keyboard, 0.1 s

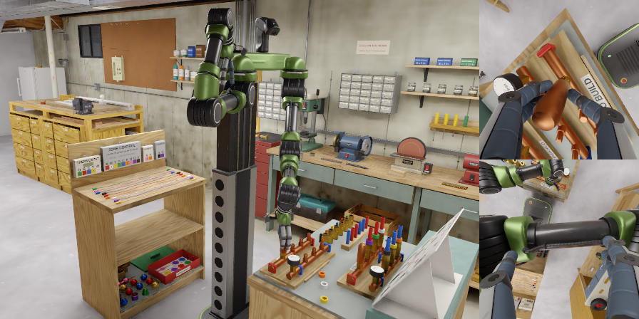R -50 90 1455, 0 100 0, -30 0 -96, 126, tips 0 -75 146, 12 74 147, -12 74 147. L 205 749 1378, 3 97 -25, -14 25 96, 21, tips 0 20 144, 12 -18 146, -12 -18 146. Base. Camera 1733, 1 27 96, 100 -3 0

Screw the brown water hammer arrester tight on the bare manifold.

L> d1 e12 x15
